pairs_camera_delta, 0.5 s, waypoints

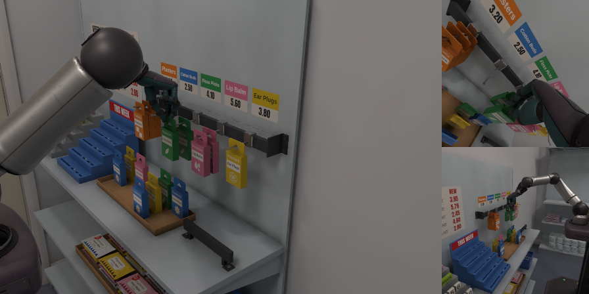R -149 -83 1121, 20 95 22, 75 -30 59, 0, tips 15 40 124, 24 53 125, 7 53 125, -10 43 56, -22 42 51. Base. Camera 642, 1 -93 -37

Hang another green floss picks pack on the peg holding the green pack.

position x=+15 y=+3 z=+15 rotation rx=+0.1 ry=+0.0 rz=-0.1 thumb thumb_x=+0 thumb_y=+1 thumb_z=+0 index index_x=+0 index_y=+0 index_z=-1 middle middle_x=+0 middle_y=+0 middle_z=+0 ring ring_x=+0 ring_y=+0 ring_z=+0 little little_x=+1 little_y=-1 little_z=+1
